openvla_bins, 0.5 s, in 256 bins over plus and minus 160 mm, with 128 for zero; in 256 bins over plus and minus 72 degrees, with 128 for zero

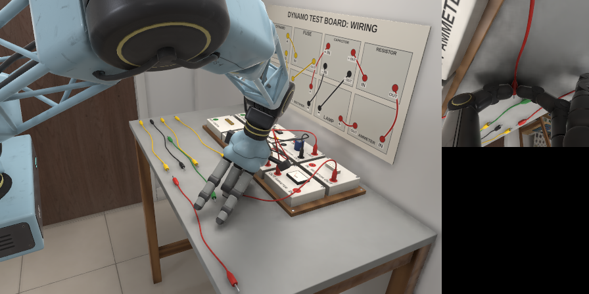R 33 115 855, -26 82 50, -50 33 -80, 4, tips 0 -16 158, 30 120 161, 0 11 160, -30 121 160. Camera 503, 0 -89 -46

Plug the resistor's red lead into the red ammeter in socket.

129 51 88 128 128 128 1 128 131 127 128 123 132 128 125 126 128 122 133
